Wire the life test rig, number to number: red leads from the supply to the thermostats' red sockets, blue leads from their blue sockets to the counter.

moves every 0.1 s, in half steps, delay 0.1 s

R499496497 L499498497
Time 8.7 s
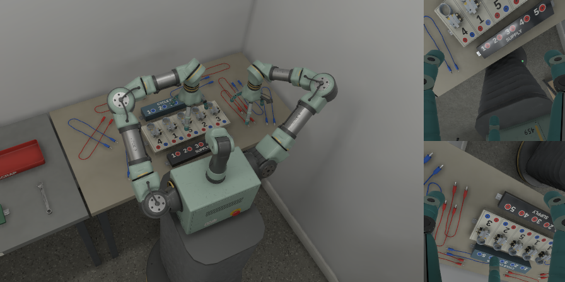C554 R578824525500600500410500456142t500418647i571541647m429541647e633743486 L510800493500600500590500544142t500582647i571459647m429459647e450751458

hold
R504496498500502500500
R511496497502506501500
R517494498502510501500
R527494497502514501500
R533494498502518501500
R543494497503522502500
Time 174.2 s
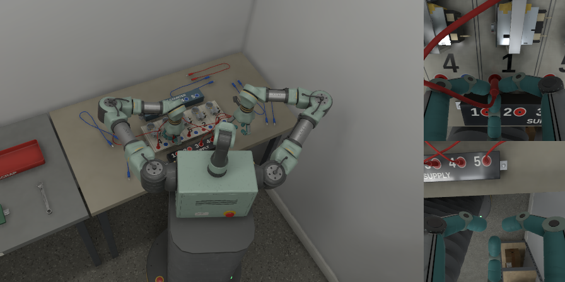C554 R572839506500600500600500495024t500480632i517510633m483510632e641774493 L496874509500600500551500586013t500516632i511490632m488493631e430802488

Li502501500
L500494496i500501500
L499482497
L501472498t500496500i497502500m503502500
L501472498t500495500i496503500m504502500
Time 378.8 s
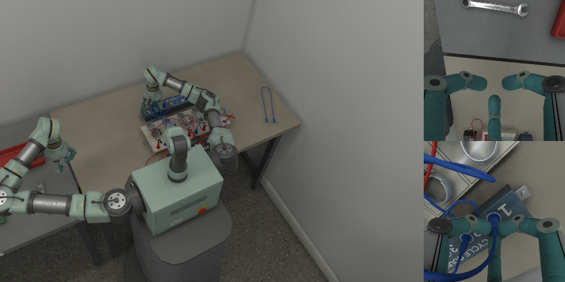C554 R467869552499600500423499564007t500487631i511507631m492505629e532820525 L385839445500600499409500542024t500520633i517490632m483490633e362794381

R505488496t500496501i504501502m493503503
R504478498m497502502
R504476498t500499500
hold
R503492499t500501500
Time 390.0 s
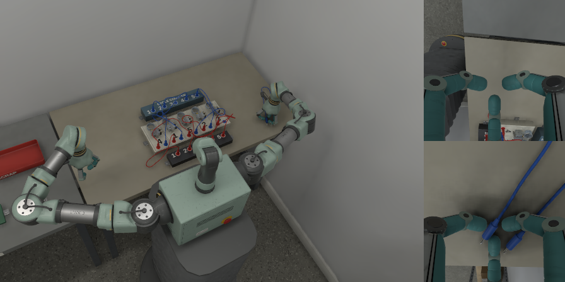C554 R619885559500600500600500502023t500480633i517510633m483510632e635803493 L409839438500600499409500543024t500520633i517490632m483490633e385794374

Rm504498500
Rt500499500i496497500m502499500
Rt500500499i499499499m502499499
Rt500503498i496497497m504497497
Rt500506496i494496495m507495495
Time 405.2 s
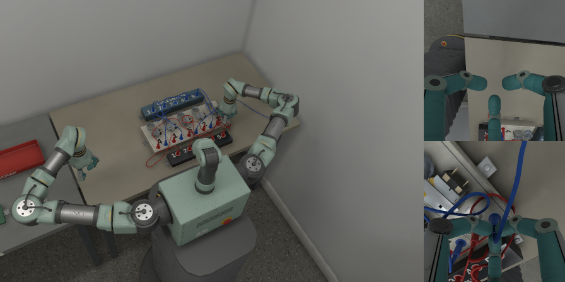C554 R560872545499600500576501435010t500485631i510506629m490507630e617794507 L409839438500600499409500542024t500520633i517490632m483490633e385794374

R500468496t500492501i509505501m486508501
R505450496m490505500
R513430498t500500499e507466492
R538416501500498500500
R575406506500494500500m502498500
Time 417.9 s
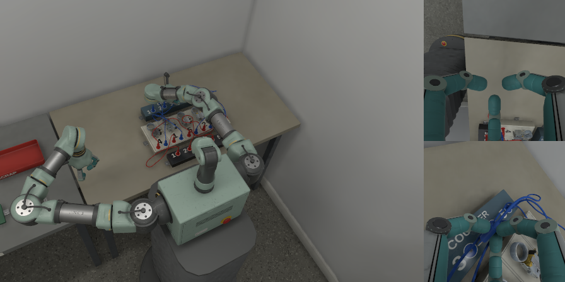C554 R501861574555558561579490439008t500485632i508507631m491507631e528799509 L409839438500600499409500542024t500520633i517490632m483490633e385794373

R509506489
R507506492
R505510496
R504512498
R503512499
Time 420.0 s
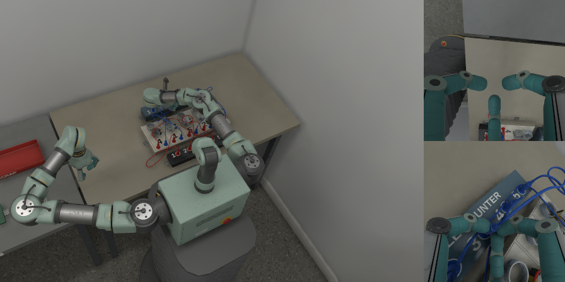C554 R497868568548567556576499435008t500485633i509507631m494508630e528801509 L409839438500600500409500543024t500520633i517490632m483490633e385794373

R499506497475500523500
R504506500469500526500
R506506501465500529500
R509504500464500530500
R512504500463500532500
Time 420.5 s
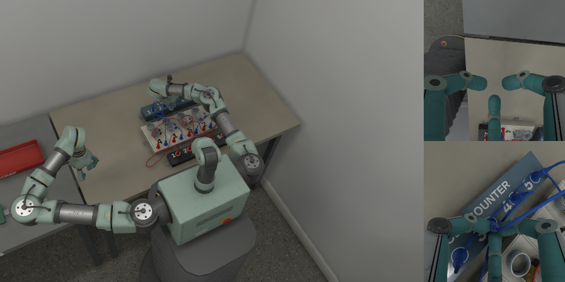C554 R495869567535584542576500435006t500486633i509508631m494504628e535800512 L409839438500600499409500542024t500520633i517490632m483490633e385794373

R513502498463500532500
R508502498462500534500
R505500499462498534500
R504500500463498532500
R505500503464500530500
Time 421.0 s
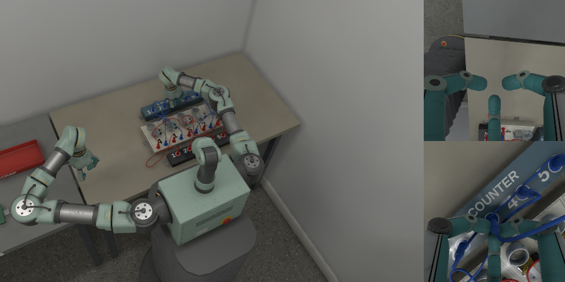C554 R495869567514597518576501435005t500486633i507509631m494503628e544801515 L409839438500600499409500542024t500520633i517490632m483490633e385794373

R506500506470500524500
R506500506477500519500
hold
R504502500
hold
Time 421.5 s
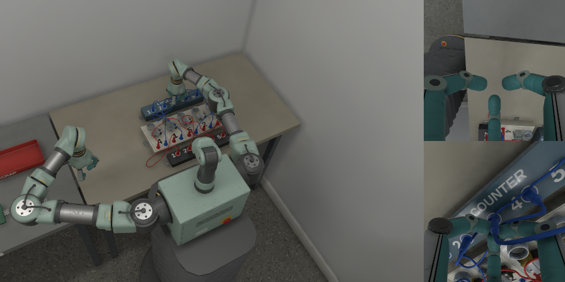C554 R495869568500600501576500435004t500487633i506509630m494503628e543803515 L409839438500600499409500542024t500520633i517490632m483490633e385794373

hold
hold
R504500498t500507496i497492497
R504498498t500505497i499494499m500501501
Rt500500499i505497501m495503503
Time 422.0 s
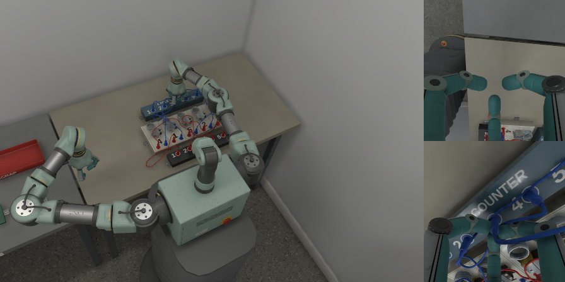C554 R495869568500600500576500435004t500487633i505509630m494503628e543803515 L409839438500600499409500542024t500520633i517490632m483490633e385794373

R504496498t500497500i509499503m492505505
R504486498t500496500i509499503m492505504
R505474499t500501500i505497502m498501502
R504474498t500508496i493493495m508496495
Rt500513492i484490488m516491488
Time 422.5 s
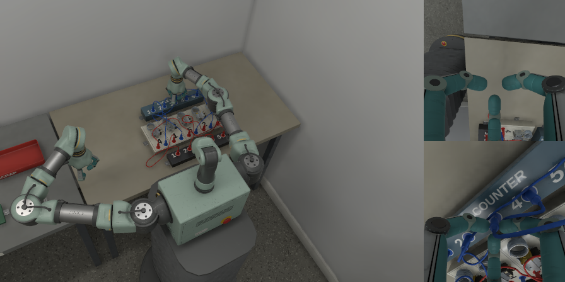C554 R495867568500600500576500435013t500485633i513508633m488507632e542802515 L409839438500600499409500543024t500520633i517490632m483490633e385794373

Rt500516489i479488482m521489482
Rt500497503i503502504m497502504
R505502496t500502500i496498498m504498498
R505508496t500497504i504503504m496503504
R505516496t500498502
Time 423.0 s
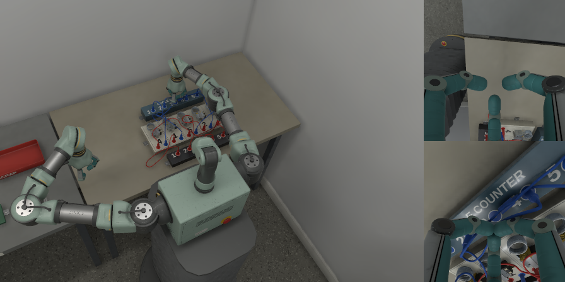C554 R495866568500600500576500435000t500491631i507503630m494503630e542801515 L409839438500600499409500542024t500520633i517490632m483490633e385794373

R505518496
R505520496
R505518496
R505512496
hold
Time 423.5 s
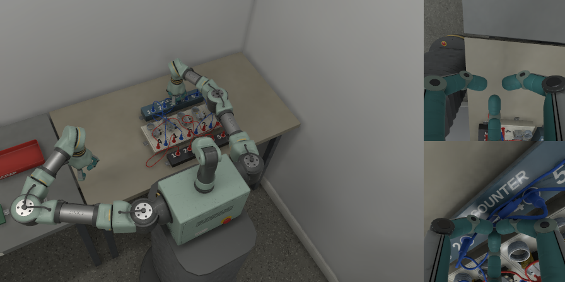C554 R495871568500600500576500435006t500489633i510506633m490506632e542804515 L409839438500600499409500542024t500520633i517490632m483490633e385794373

hold
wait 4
R506498494
Ri500499500
hold
hold
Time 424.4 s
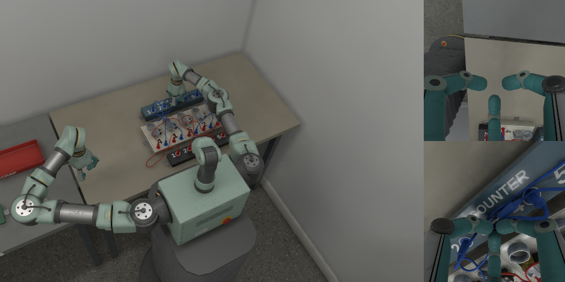C554 R495871568500600500576500435007t500489633i510506633m490506632e543804515 L409839438500600499409500542024t500520633i517490632m483490633e385794373

hold
R504468498t500491500i507505500m493504500
R504438498500502500500i509506499
R504420500501518503500i508505500
R506426501502536504500i504502500
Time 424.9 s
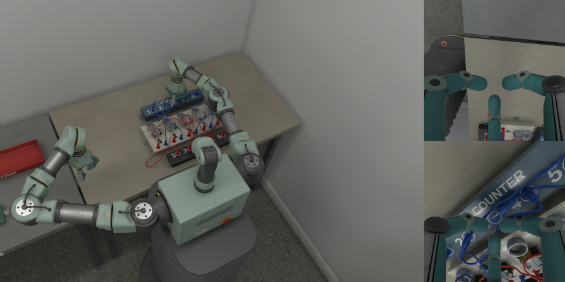C554 R495865568500600500576500435020t500481633i516509632m485509632e543802515 L409839438500600499409500542024t500520633i517490632m483490633e385794373

R506448501506562506500i500500501e518486505
R506468501507582508500
R506486501507594511500
R506494501507600516500
R504498500506602517500
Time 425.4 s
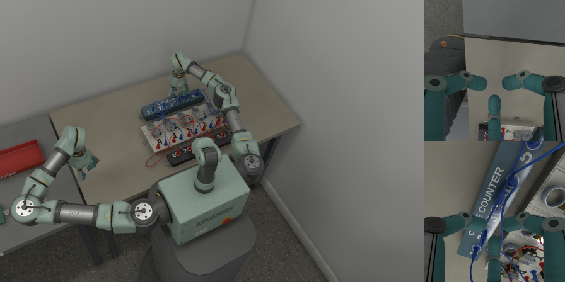C554 R495857569496600506535507407023t500480633i517510633m483510632e549798517 L409839438500600499409500542024t500520633i517490632m483490633e385794373

R505500499505602519500
R504504500503600520500
R504506500503592520500
R503504502501564514500
R503502499501534507500
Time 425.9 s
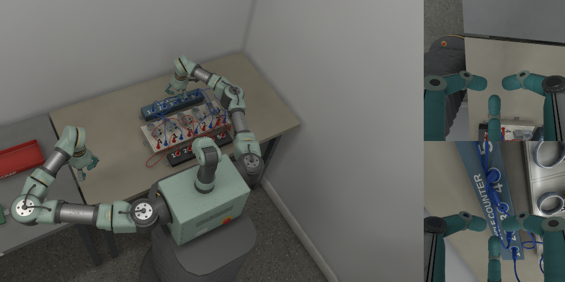C554 R496858570490598514465510407023t500480633i517510633m483510632e558802519 L409839438500600499409500542024t500520633i517490632m483490633e385794373

hold
hold
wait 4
R501496498
hold
hold
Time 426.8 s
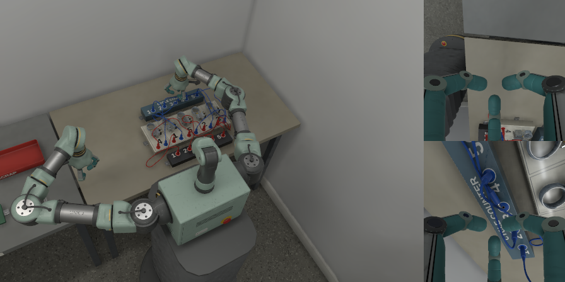C554 R496858570489598515457509410023t500480633i517510633m483510632e559803519 L409839438500600499409500542024t500520633i517490632m483490633e385794373

R503498499
hold
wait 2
R514512503500504500500
R525530509500506500500
R534552517
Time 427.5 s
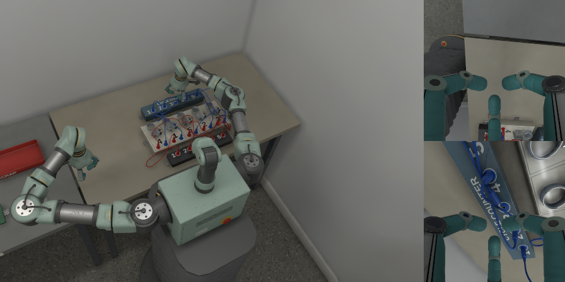C554 R496859571489598515456509411023t500480633i517510633m483510632e559803519 L409839438500600499409500542024t500520633i517490632m483490633e385794373

R535562520
R528560516
R517550510
R509536505502500501500
R503524502t500505500i496498500m503498500
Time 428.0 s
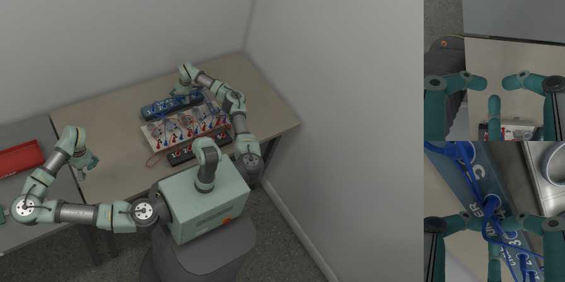C554 R501871574490598515454509411023t500480633i517510633m483510632e561810518 L409839438500600499409500542024t500520633i517490632m483490633e385794373

R502512501i495497500m504498500
Rt500505500m504498500
Rt500504500i496498500m504498500
Rt500504500i500501500m499500500
Rt500501499i497498498m504498498
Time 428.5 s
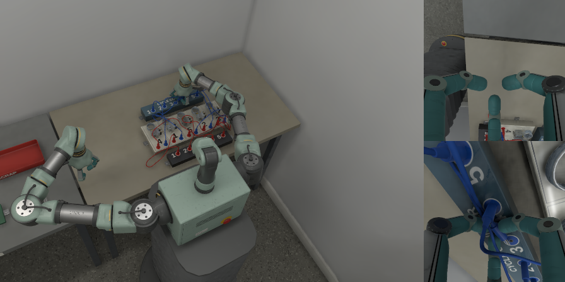C554 R501873575489598516454509412014t500486633i513507633m486508633e560812518 L409839438500600499409500542024t500520633i517490632m483490633e385794373

Rt500503497i493496496m507496495
Rt500504496i491494494m510495494
Rt500505497i491495495
hold
hold
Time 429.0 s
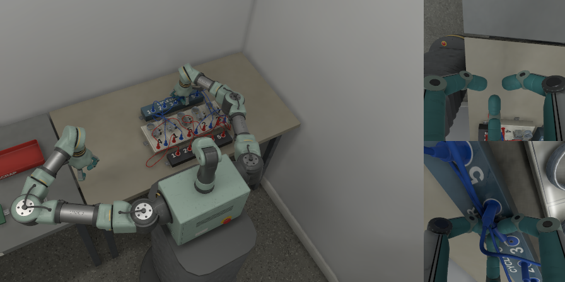C554 R501874575490598516454509412010t500487631i512507632m488504631e560812518 L409839438500600499409500543024t500520633i517490632m483490633e385794373

Rt500503498i493496496m506499496
Rt500502499i494497497m505501498
hold
R502496497
R502488497t500502498i494496496m506500497
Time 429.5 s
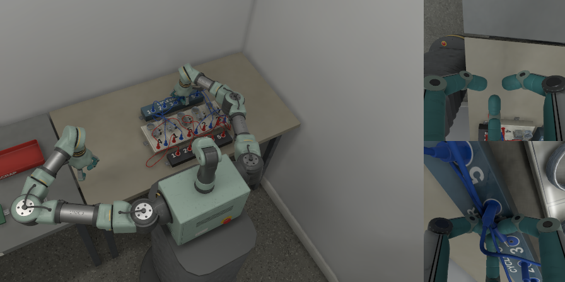C554 R501874575490598516454509412009t500488631i512507632m488503631e560812518 L409839438500600499409500543024t500520633i517490632m483490633e385794373

R502476497i494496497m505501497
R503454499
R503438499t500503499m506500497
R503446499i493496497
hold
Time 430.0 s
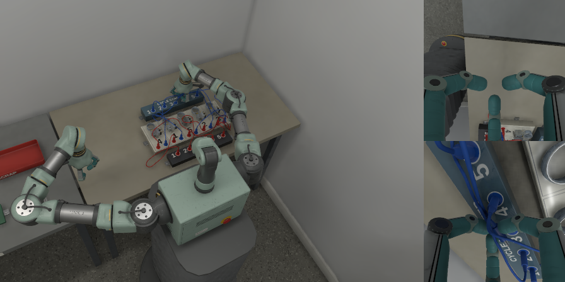C554 R501867575489598516454509412010t500488632i512507632m488503631e561808519 L409839438500600499409500542024t500520633i517490632m483490633e385794373

hold
hold
hold
hold
R500496500517486487500
R496496502535472474500
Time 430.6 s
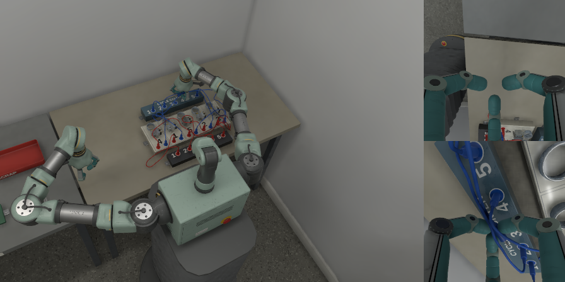C554 R501865575490598516455510411009t500488632i512507632m488503632e561806519 L409839438500600499409500542024t500520633i517490632m483490633e385794373

R492498502549460463500
R490498501555456460500
R488498500555454460500e486482501
R488500498555454460500e481464501
R487500495553454459500e470452497
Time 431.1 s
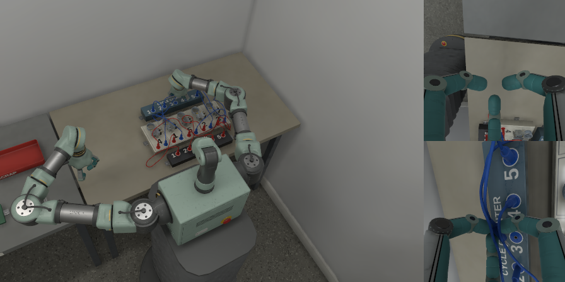C554 R500865577505587549488549414009t500488632i512507633m488503632e561804519 L409839438500600499409500542024t500520633i517490632m483490633e385794373

R486502492553456459500e462454494
R487504490552456461500e456464493
R489506491548460465500e458478492
R493506492533472475500
Rt500504497i491495495m508499496
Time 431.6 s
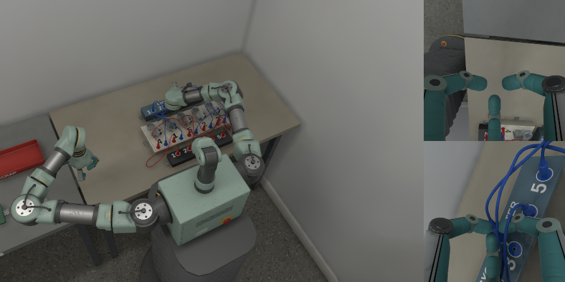C554 R497865577506561579529575440009t500488632i512507633m488503632e555795518 L409839438500600499409500543024t500520633i517490632m483490633e385794373

Rt500505497i491494494m508499495
Ri490494494m509499495
R503498499501500498500t500505497
Rm509499495
R502500497
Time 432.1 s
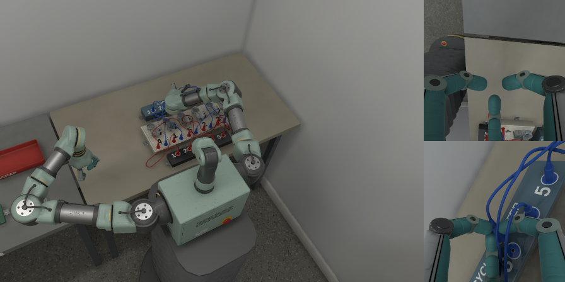C554 R496865576505557582534576445008t500489632i511508632m489502632e553794518 L409839438500600499409500542024t500520633i517490632m483490633e385794373

R503506490502498497500e488500498
R504510489e483502497
R503512490504498498500e481500496
R502512492i491493495m507501496e488508498
R502512492t500504498i492494496e488508498
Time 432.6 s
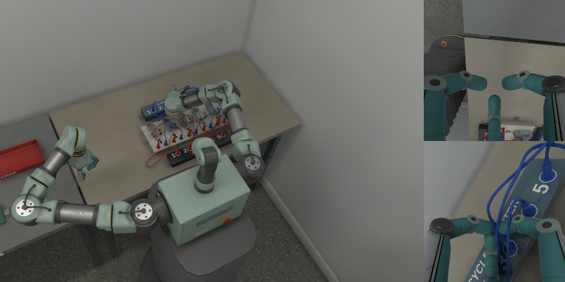C554 R496867575505556582536576446007t500489632i511508632m490500631e551793517 L409839438500600499409500542024t500520633i517490632m483490633e385794373

R502510488499498497500m506502497
R500506484499496495500t500503498i493494496
R497502480496496491500t500503498m505503498
R496500475491494488500t500502498i495495497m504504499
R494500474482494487500t500502499i495496498m503505500
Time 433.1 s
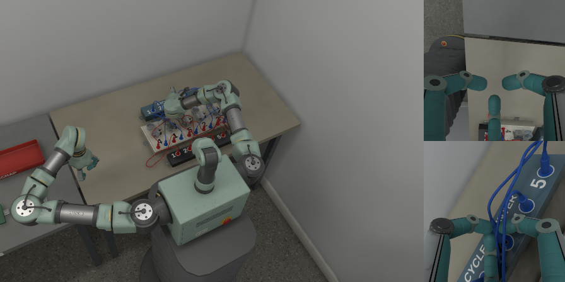C554 R496868573505557582538575445008t500488633i511508633m489499631e550793517 L409839438500600499409500542024t500520633i517490632m483490633e385794373

R495502472472494489500t500501499i496496498
R496504475468496491500
R500504479471498495500i496496498m502505500
R502504488470498499500t500501499
R504504493465498501500i497497498m502506500
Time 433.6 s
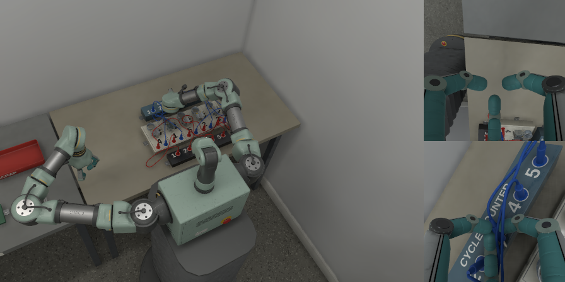C554 R494868568507571570543561433008t500488633i511508634m489499632e550790517 L409839438500600499409500543024t500520633i517490632m483490633e385794373

R504502498460498502500
R503500499456498505500
R500498500453498506500
R497498501453498506500
R497496501453498506500
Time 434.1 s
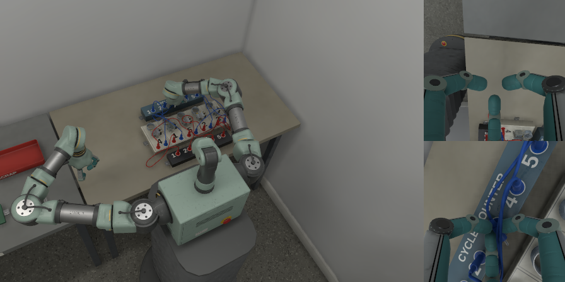C554 R495870568506589545542539418009t500488633i512508634m489501632e553791517 L409839438500600499409500542024t500520633i517490632m483490633e385794373

R498496499453498506500i495496497m503503499
R503496499453498506500t500502499i494496497m504502498
R506494501453500506500m504501498
R508496502459500507500
R507494504469500506500
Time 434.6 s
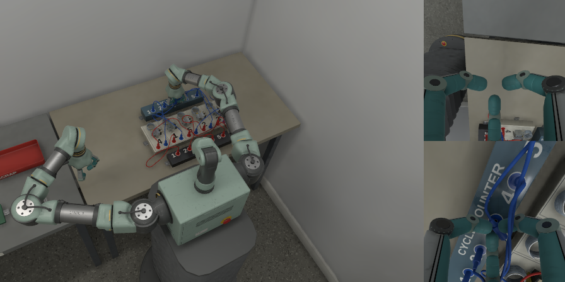C554 R495870568503599512541510410009t500488633i512508634m489503633e548796517 L409839438500600499409500542024t500520633i517490632m483490633e385794373

R505496503479498504500
R506496501i495496497
hold
Rm503502499
hold
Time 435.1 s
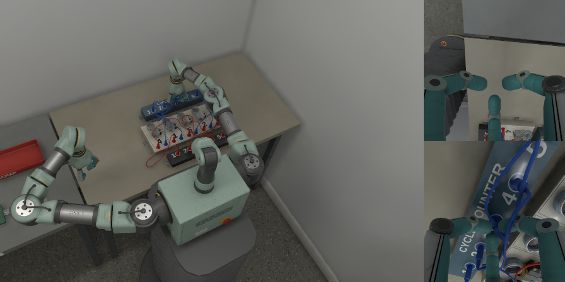C554 R495870568500600500542500409009t500488633i512508634m489503633e540800514 L409839438500600499409500543024t500520633i517490632m483490633e385794373

hold
Rt500501499i496496498
hold
R506498494
hold
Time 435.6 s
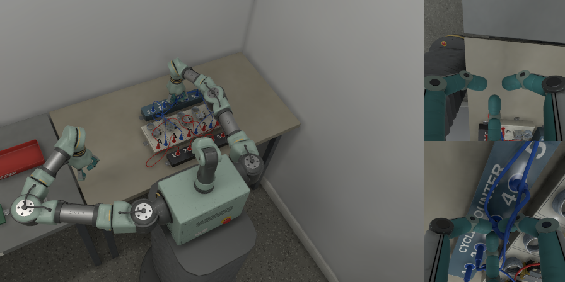C554 R495870568501600500542500409010t500488633i512508634m489503633e540800514 L409839438500600499409500542024t500520633i517490632m483490633e385794373

R506496494
R506496494
hold
hold
hold
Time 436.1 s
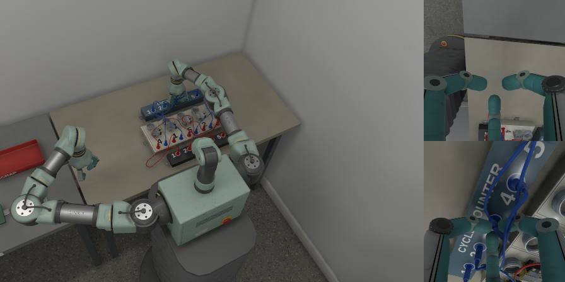C554 R495870568501600500542500409010t500488633i512507634m489503633e541800514 L409839438500600499409500542024t500520633i517490632m483490633e385794373

hold
R500498500503514502500i495497497
R498498503506528506500
R496498507509540508500
R497500510511542509500t500502499
R496500511511542509500
R494500510510542510500m504501498
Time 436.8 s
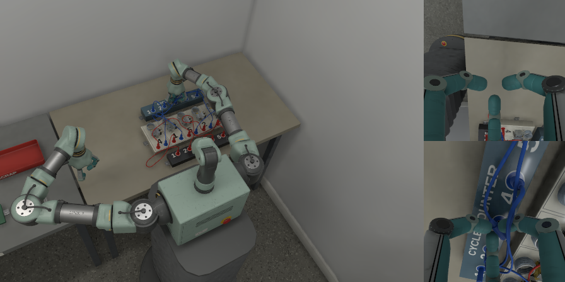C554 R494870570498600505524505403010t500488633i512508634m489503633e543799515 L409839438500600499409500542024t500520633i517490632m483490633e385794373

R491502511507542511500
R493504512507542511500
R493510512507532508500m503502499
R494514510505522507500i496497498
R496512507t500501499
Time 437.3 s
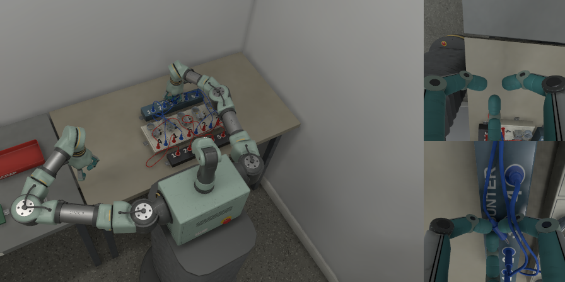C554 R492871573493599512495512401009t500488633i512508634m489503633e545801516 L409839438500600499409500542024t500520633i517490632m483490633e385794373

Rm502502499
R503500499500502500500t500496500i501500499m498505500
Rt500487501i510505500m489509501
Rt500481501i516509500m484512501
Rt500484500i515508500m485510501
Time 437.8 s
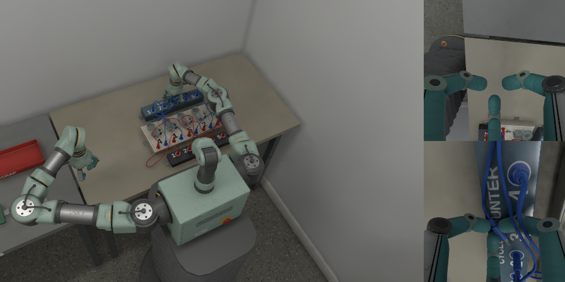C554 R491873575492599513489513401016t500483634i514508634m486507633e543802515 L409839438500600499409500542024t500520633i517490632m483490633e385794373

Ri510506500
Ri507504501
Rt500499500i505503501
hold
Ri504502501
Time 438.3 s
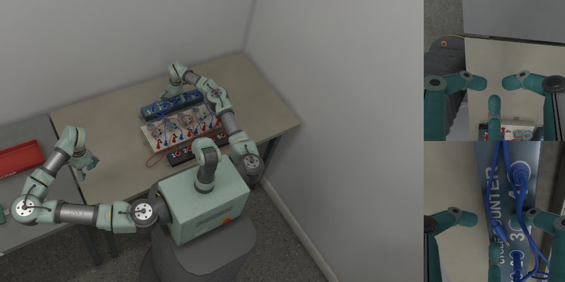C554 R491873575493599513489513401050t500467634i529516633m471517634e543802515 L409839438500600499409500542024t500520633i517490632m483490633e385794373

hold
R505498496
hold
R505496496i502502502
R504494498
R504492498
hold
R503494495i500500501
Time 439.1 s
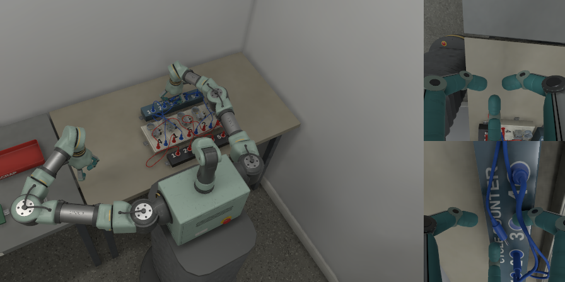C554 R491872575493599513489513401051t500467634i530518634m471517634e543802515 L409839438500600499409500542024t500520633i517490632m483490633e385794373

R503494495i499499500
R505492496i498498499
R506488494
R508480491
R510472487
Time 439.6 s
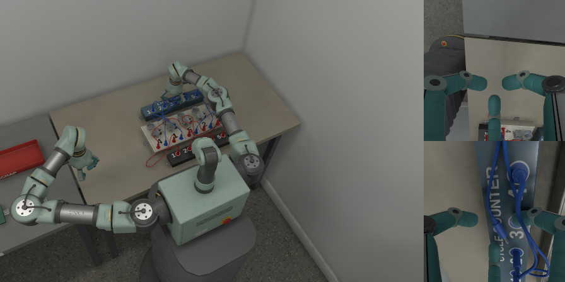C554 R491871574493599514489513401050t500467634i529517634m471517634e543801515 L409839438500600499409500543024t500520633i517490632m483490633e385794373

R511458485
R512444484
R508432486
R508428491
R504446493
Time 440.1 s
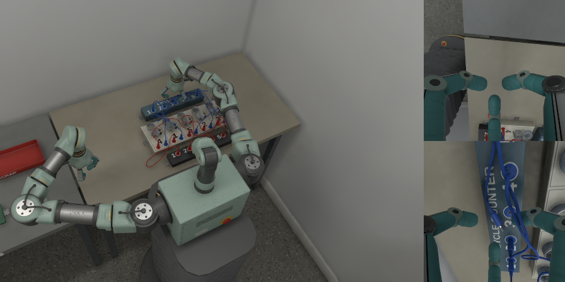C554 R492863572492599514489513401050t500467634i529516634m471517634e549795517 L409839438500600499409500542024t500520633i517490632m483490633e385794373

hold
hold
Ri499501500
R504496498
hold
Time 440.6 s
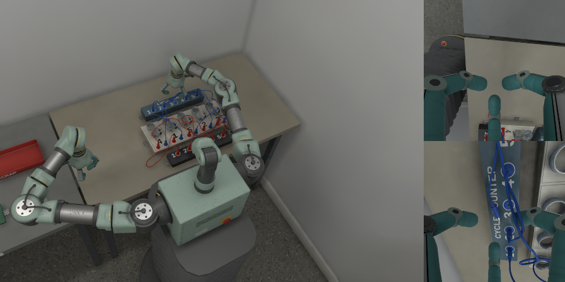C554 R492857572492599514490513401050t500467634i529516634m471517634e550791517 L409839438500600499409500542024t500520633i517490632m483490633e385794373

Ri498500499
hold
R510496483
R519498463
R526494441501494498500
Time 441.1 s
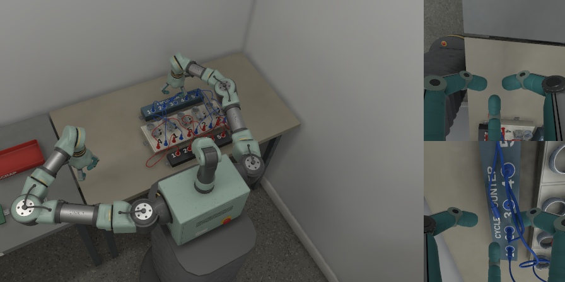C554 R492857571492599514490513401050t500467634i528517634m471517634e550790517 L409839438500600499409500543024t500520633i517490632m483490633e385794373

R527490432499482497500
R522488437497460494500
R516488447494434487500t500501499i499499499m501499498
R508490458491416483500t500510499i492495499m509495498
R502490464488406484500t500511499i491494499m510494499
